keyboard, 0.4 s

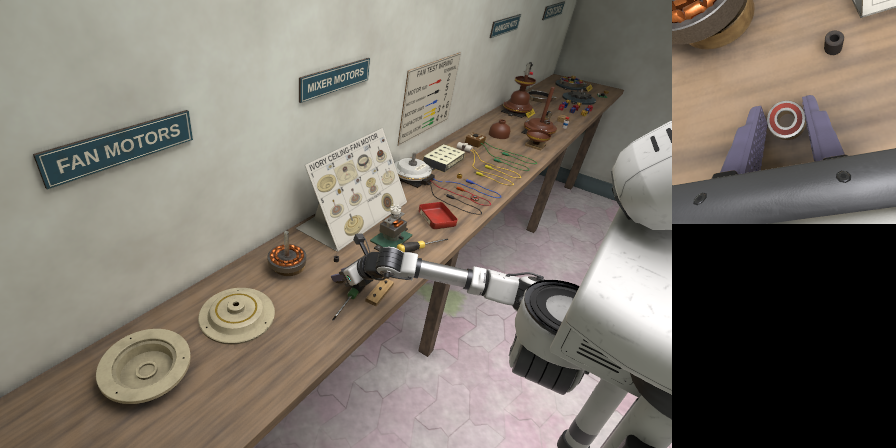R 56 896 1021, -54 67 51, 68 0 73, 34. Base. Camera 919, 3 57 82, 100 -5 0

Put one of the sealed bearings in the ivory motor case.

> a25 r41 s19 q2 j1 x33
